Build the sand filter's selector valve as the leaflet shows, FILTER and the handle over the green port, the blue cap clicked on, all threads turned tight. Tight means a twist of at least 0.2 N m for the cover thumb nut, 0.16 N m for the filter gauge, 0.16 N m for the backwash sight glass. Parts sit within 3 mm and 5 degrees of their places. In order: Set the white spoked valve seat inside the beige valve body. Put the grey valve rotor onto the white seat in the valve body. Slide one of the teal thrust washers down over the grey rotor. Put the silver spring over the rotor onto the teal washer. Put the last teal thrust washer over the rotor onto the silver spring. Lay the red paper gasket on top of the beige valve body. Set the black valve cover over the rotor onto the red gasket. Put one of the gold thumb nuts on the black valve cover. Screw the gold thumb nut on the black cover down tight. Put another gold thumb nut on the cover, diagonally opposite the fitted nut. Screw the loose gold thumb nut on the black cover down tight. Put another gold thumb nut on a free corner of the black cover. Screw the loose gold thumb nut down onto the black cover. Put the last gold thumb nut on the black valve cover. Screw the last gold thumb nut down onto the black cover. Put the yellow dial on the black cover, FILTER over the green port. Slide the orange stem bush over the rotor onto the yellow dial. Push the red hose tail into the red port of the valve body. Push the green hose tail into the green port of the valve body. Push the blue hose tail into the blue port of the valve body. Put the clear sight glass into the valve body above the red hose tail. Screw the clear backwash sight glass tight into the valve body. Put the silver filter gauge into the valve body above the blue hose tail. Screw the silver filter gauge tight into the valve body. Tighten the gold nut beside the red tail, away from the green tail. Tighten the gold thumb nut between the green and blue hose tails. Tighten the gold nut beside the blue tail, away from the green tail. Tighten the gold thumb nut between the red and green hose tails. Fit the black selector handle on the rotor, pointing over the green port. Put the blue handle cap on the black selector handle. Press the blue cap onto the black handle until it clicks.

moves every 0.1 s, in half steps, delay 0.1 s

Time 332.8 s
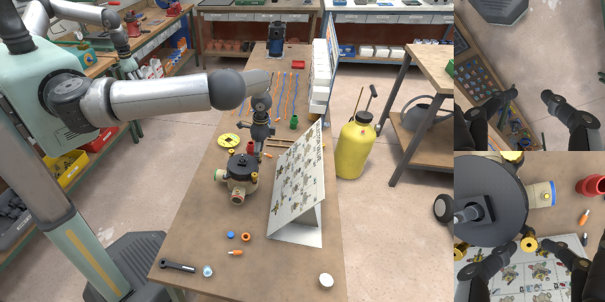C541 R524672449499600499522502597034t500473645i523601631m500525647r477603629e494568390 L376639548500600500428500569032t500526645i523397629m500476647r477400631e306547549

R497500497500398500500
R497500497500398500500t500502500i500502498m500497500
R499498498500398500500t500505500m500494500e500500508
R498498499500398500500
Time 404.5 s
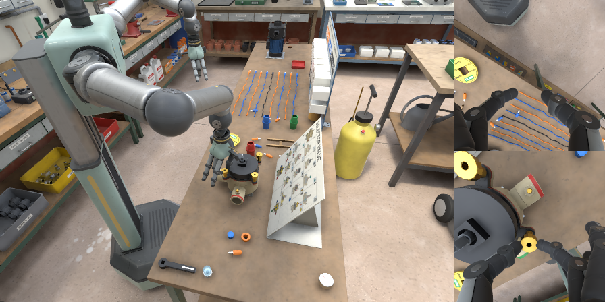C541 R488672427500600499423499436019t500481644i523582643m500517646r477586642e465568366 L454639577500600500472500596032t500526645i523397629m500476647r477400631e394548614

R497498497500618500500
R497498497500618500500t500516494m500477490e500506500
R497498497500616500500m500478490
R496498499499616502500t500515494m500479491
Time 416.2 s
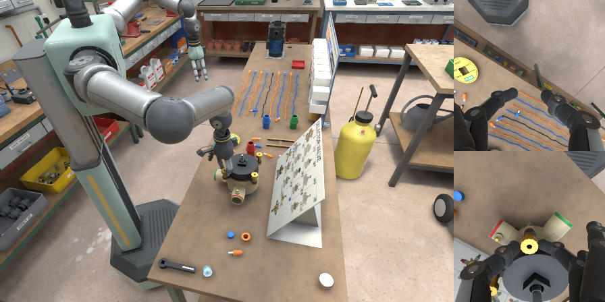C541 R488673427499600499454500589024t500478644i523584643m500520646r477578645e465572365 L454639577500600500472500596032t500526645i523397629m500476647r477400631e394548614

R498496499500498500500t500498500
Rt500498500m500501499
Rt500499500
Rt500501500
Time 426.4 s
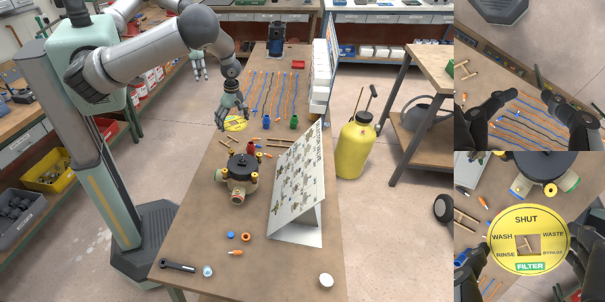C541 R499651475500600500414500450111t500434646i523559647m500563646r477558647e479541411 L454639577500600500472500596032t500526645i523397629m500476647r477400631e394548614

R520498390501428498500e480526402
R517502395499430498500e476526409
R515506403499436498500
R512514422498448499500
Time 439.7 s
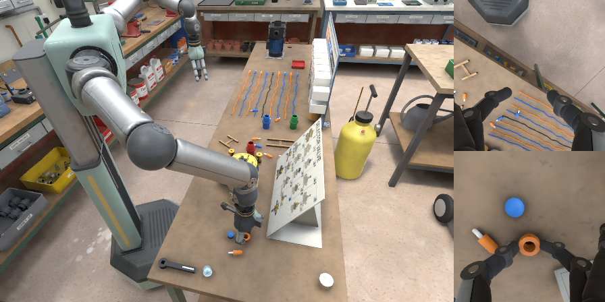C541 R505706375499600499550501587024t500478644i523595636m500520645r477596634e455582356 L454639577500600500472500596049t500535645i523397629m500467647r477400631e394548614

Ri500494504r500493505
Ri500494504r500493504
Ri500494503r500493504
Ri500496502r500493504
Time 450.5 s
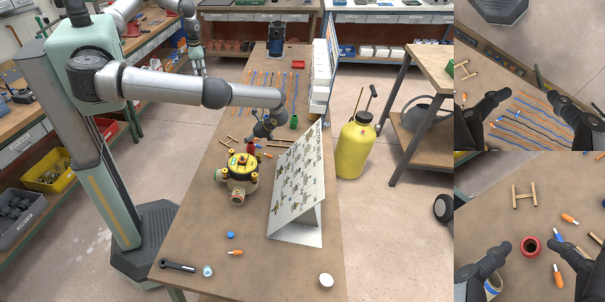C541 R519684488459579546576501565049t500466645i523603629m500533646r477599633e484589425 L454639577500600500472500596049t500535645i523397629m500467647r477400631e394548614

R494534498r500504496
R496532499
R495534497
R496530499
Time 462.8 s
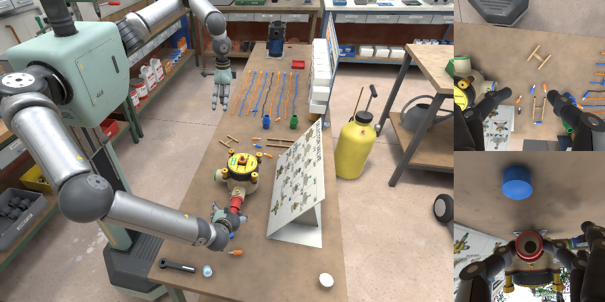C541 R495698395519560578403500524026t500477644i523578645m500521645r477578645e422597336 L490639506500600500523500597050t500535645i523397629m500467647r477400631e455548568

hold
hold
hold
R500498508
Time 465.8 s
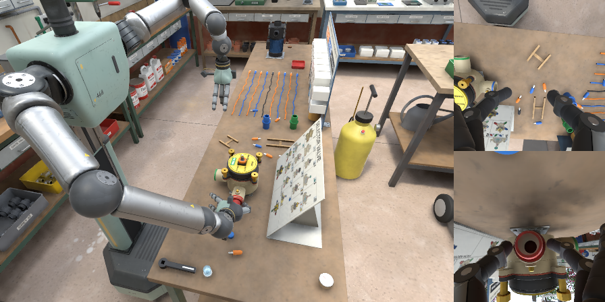C541 R497698405519560578403500524048t500467645i523598633m500532646r477598633e425599339 L490639506500600500523500597050t500535645i523397629m500467647r477400631e455548568

R495482495r500502498 L511504505503512495500
R494454490i500502499r500502498 L535516515509530488500
R487434478497504505500 L556526523515548483500
R473426468493512519500r500503497 L569530528518558480500
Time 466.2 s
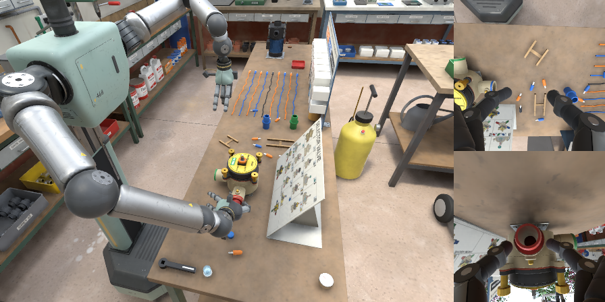C541 R497694404520560577403500524047t500467645i523602629m500531646r477600631e424595337 L494641508504600503533496594050t500535645i523397629m500467647r477400631e456548567

R461424459488522530500 L575530530522560479500e518500478
R453430457482532539500 L575532530526560480500
R450436454478538546500 L575532530530562481500
R448440453478542546500e471430478 L575534530531560483500e524528477
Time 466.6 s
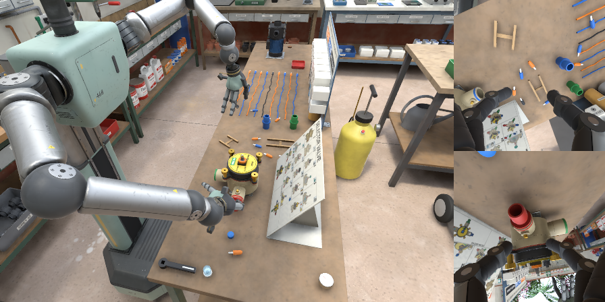C541 R490679395518570569410485540047t500467645i523603629m500531646r477600631e416580327 L510648514522597513568476570050t500535645i523397629m500467647r477400631e460549563

R447440451476544543500 L577534530535558484500e522542485
R447442451475546539500 L577534530537558485500e520548489
R447440451474548537500 L575534530538556487500e520552487
R446440453474550535500 L573532529542554490500e518556488
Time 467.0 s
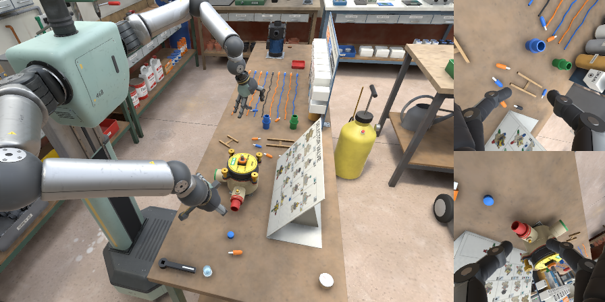C541 R479666384514586549436470571047t500467645i523603629m500531646r477600631e407566321 L528656521540589523586455525050t500535645i523397629m500467647r477400631e464556559

R445440451473552532500 L577532530546552491500e517554484
R445442451472554528500 L577534530548550490500e518550480
R449444452473552524500 L575534530550548492500e518550480
R450444454472552522500 L577534530551546495500e515548475
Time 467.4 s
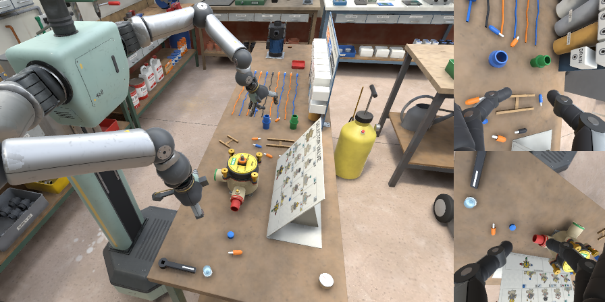C541 R468654373508596527474476594047t500467645i523603629m500531646r477600631e400557319 L545663528555577532583450476050t500535645i523397629m500467647r477400631e468567556

R455450459475548516500 L577534528553544495500e513552472
R463460468479540511500 L577534530557542496500e517550467
R470468474483530510500 L573536529559538497500e517552457
R476474479486524507500 L572534527558536499500e514558452
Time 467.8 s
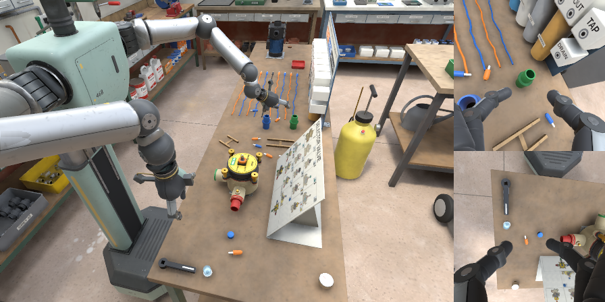C541 R458643364503600508510492599047t500467645i523603629m500531646r477600631e396550319 L562671535568561539567467434050t500535645i523397629m500467647r477400631e471577550

R485482486491516504500 L564534523552530499500e510562453
R491492494495508503500 L553530520540520498500e505562456
L536530513523512498500e502556461
L517532506e500544469
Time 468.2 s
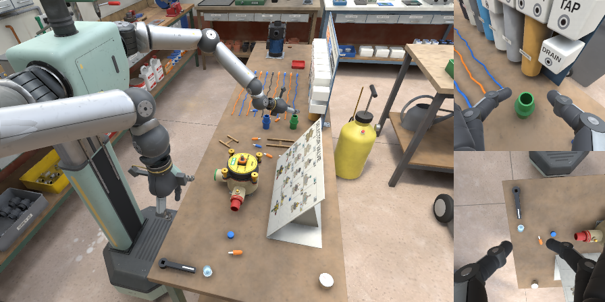C541 R455639360500600500523500597047t500467645i523603629m500531646r477600631e396548320 L576678540577546544551496414050t500535645i523397629m500467647r477400631e473589541

L504524501e500532477
L498510499
hold
hold
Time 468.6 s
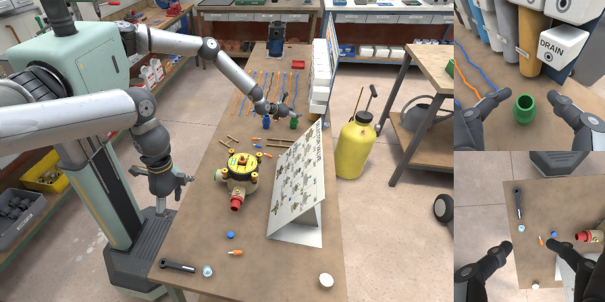C541 R455639360500600500523500597047t500467645i523603629m500531646r477600631e396548320 L579684541578544544549500413050t500535645i523397629m500467647r477400631e473595538

L498514506
L497528512
L496534507
L498530501
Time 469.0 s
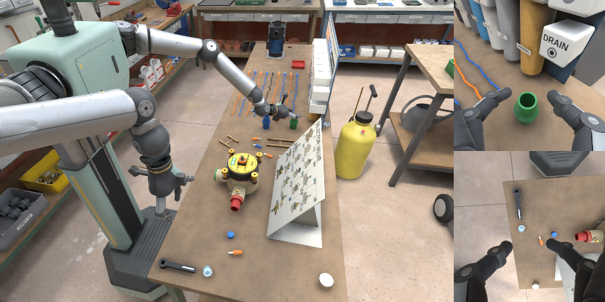C541 R455639360500600500523500597047t500467645i523603629m500531646r477600631e397548320 L579687542578544544549499413050t500535645i523397629m500467647r477400631e473598536

L498532499
L498528499
L496522499
L498512499
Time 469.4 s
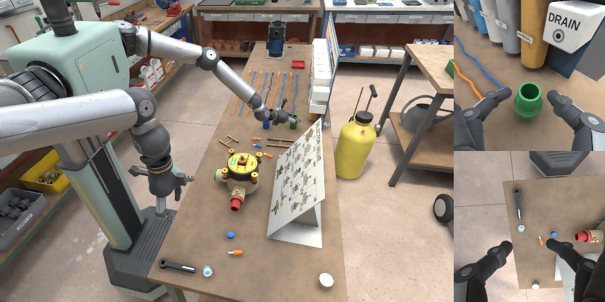C541 R455639360500600500523500597047t500467645i523603629m500531646r477600631e397548320 L579695542578544544549499413050t500535645i523397629m500467647r477400631e472604531

L498504501
hold
hold
Lt500498500m500502500r500498498
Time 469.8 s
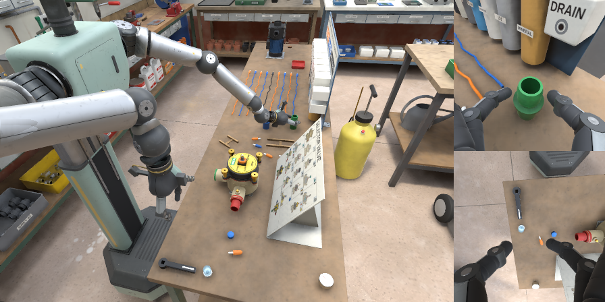C541 R455639360500600500523500597047t500467645i523603629m500531646r477600631e397548320 L579697543578544544549499413050t500535645i523397629m500467647r477400631e471607530

Lt500495500m500505500
Lt500491500m500509500
Lt500489500m500511500
Lt500494500m500505500r500497497
Lt500494499i500502502m500509498r500498498
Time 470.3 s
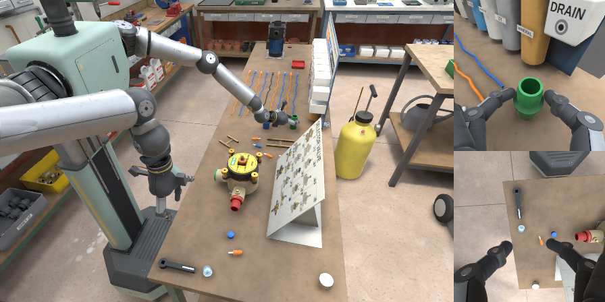C541 R455639360500600500523500597047t500467645i523603629m500531646r477600631e397548320 L579697543578544544549499413036t500528645i523397629m500475647r477401632e471607530

Lt500487496i500506505m500519493r500501500
Lt500480492m500529487r500503503
Lt500480492i500506505m500528487r500505504
Lt500480493i500506505m500529488r500505504
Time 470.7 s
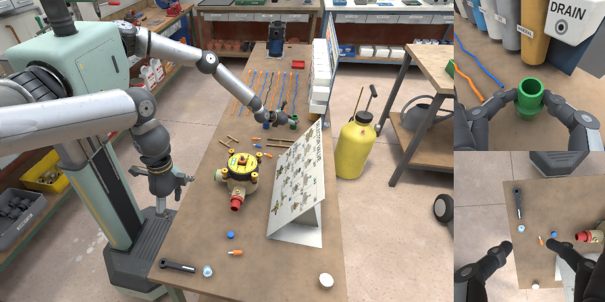C541 R455639360500600500523500597047t500467645i523603629m500531646r477600631e397548320 L579697543578544544549499413028t500524645i523401632m500479646r477404635e471607530

Li500506505r500505504
Li500507505
Lr500503502
hold
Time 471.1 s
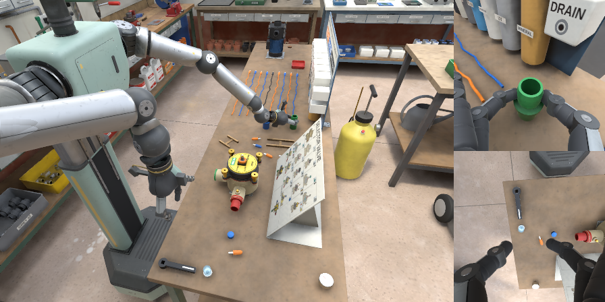C541 R455639360500600500523500597047t500467645i523603629m500531646r477600631e397548320 L579697543578544544549499413027t500523644i523408638m500479646r477409639e471607530

Li500504502m500529487r500502501
Li500504503r500502501
Li500505503r500502501
Lr500504502
Li500500499r500504502
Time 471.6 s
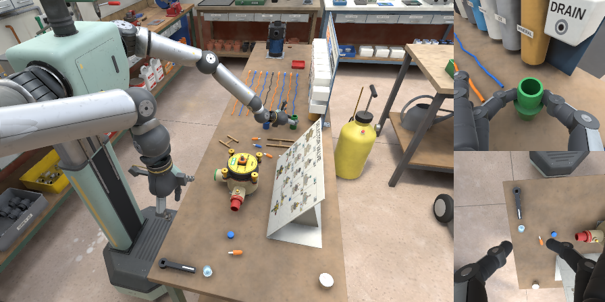C541 R455639360500600500523500597047t500467645i523603629m500531646r477600631e397548320 L579697543578544544549499413027t500524644i523414642m500479646r477412641e471607530

L498486501i500500499r500504502
L496474501i500502501r500504502
L496458501i500505503r500504502e504474532
L496448501e502466540
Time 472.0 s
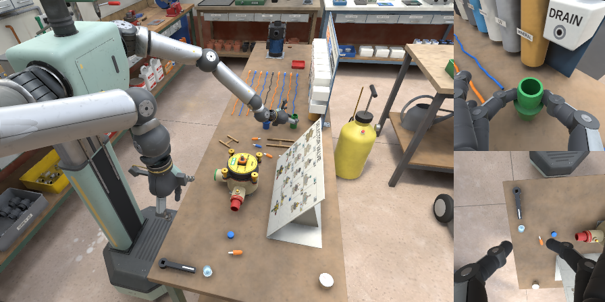C541 R455640360500600500523500597047t500467645i523603629m500531646r477600631e397548320 L579694543578544544549499413027t500524644i523416642m500479646r477417643e472604532

L497440503
L498446501i500501500r500502501
L498466499
hold
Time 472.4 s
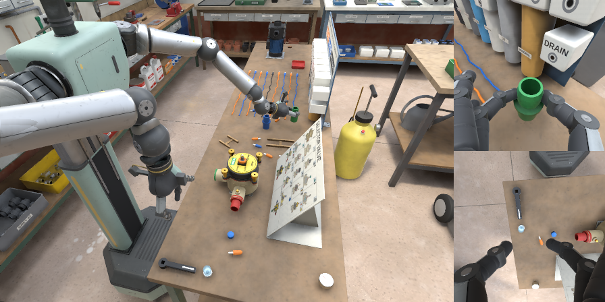C541 R455639360500600500523500597047t500467645i523603629m500531646r477600631e396548320 L579683543578544544549499413027t500524644i523420645m500479646r477420644e472595541

Li500502500
hold
L492496498498500499500
L472484487485498496500
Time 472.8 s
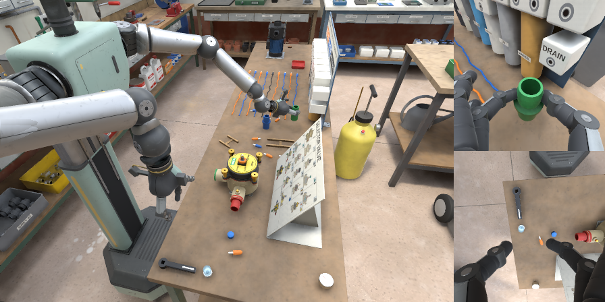C541 R455640360500600500523500597047t500467645i523603629m500531646r477600631e397548320 L579682542578544544549499413027t500524644i523422645m500479646r477421645e472594541

L451470473467496493500
L432458460451492491500
L422452451442490491500
L419448444438488492500
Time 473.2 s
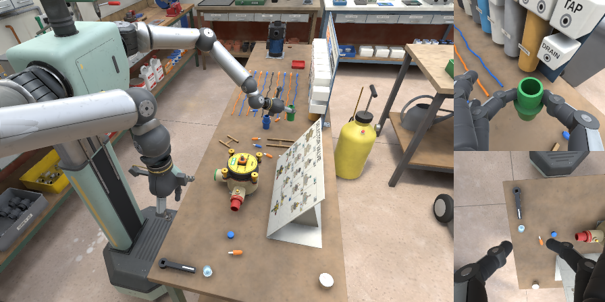C541 R455640360500600500523500597047t500467645i523603629m500531646r477600631e396548320 L570676537579549536552478417027t500523644i523423645m500479646r477421645e468588554

L422448441437486494500
L429452430437486496500
R498500499 L440458420436486498500
L462470408437484502500
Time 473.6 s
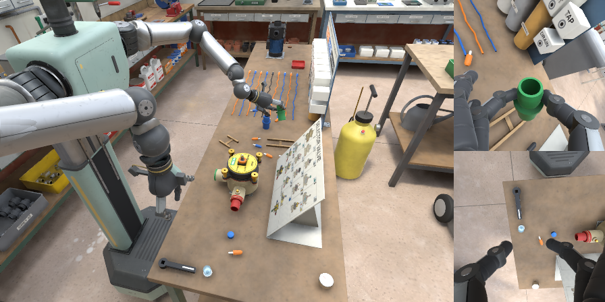C541 R455639360500600500523500597047t500467645i523603629m500531646r477600631e397548320 L554666523579558519557442441027t500523644i523423645m500479646r477421645e458585569

L479482397439482505500
L475490396440482507500e517516475
L459496403439482511500e510512484
L433496423439480513500e493514504
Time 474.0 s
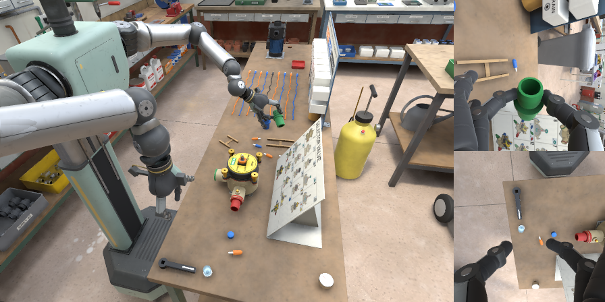C541 R455640360500600500523500597047t500467645i523603629m500531646r477600631e397548320 L548661502576565501564425480027t500523644i523423645m500479646r477421645e458588568

L410498448442478516500
L398498463444478518500
L394498470443478520500
L395498475445478521500
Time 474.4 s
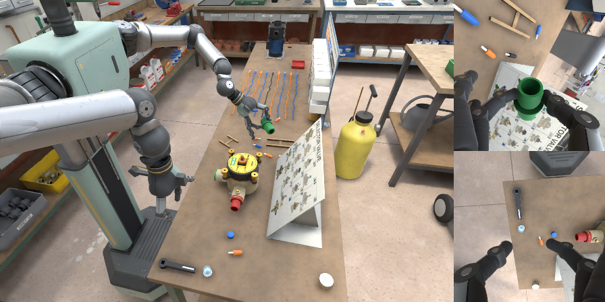C541 R455640360500600500523500597047t500467645i523603629m500531646r477600631e397548320 L530661488570570483571434522027t500523644i523423645m500479646r477421645e454590572

L393498474446478525500
L394498472447478528500
L394500472451478529500
L396506471453478531500
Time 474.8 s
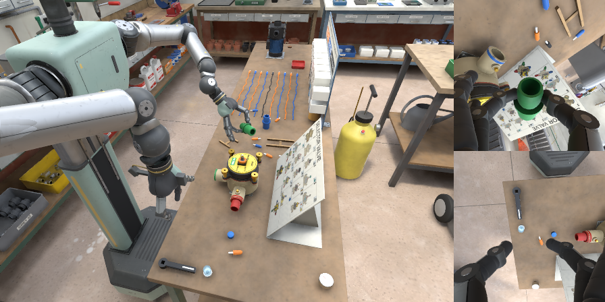C541 R455640360500600500523500597047t500467645i523603629m500531646r477600631e397548320 L508661482562571466574463556027t500523644i523423645m500479646r477421645e444591580

L398512470452478535500e469498523
L400524464453478537500
L409534460457480538500
L415546455458480541500
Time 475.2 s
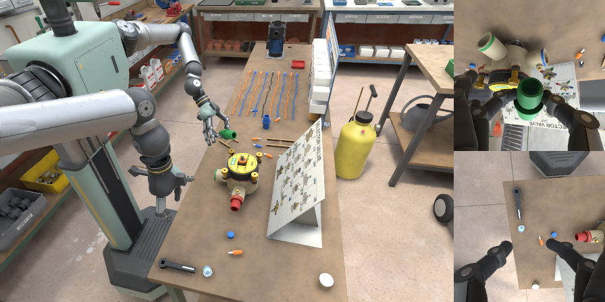C541 R455640360500600500523500597047t500467645i523603629m500531646r477600631e397548320 L485664474551570450566505575027t500523644i523423645m500479646r477421645e437592585

L421554453460480541500
L424562451462480544500
L428562452464480544500
L432564453465482547500
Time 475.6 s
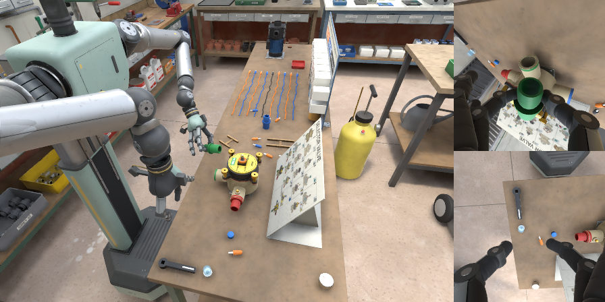C541 R455640360500600500523500597047t500467645i523603629m500531646r477600631e397548320 L468676464538567436546546576027t500523644i523423645m500479646r477421645e436601583

L443560458471484542500
L461558467479488532500e508544471
L483552477489494520500
L502542486496498509500
